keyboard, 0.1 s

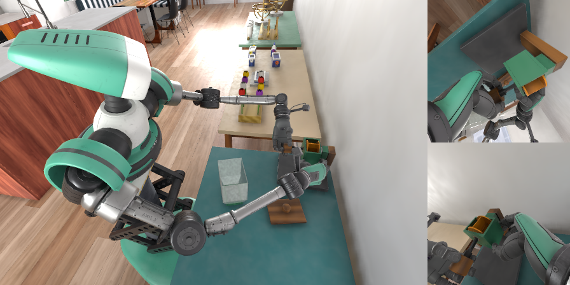R 311 642 543, 9 50 86, 99 0 -10, 45, tips 14 30 122, 20 91 125, 3 90 126, -12 76 122, -27 78 109. L 252 621 600, -9 -12 -99, 1 -99 12, 24, tips 12 -29 123, 24 -63 124, 3 -72 126, -11 -52 119, -28 -66 109. Base. Camera 1512, -5 69 72, 100 8 0

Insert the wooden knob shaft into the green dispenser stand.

R> x15 L> x15
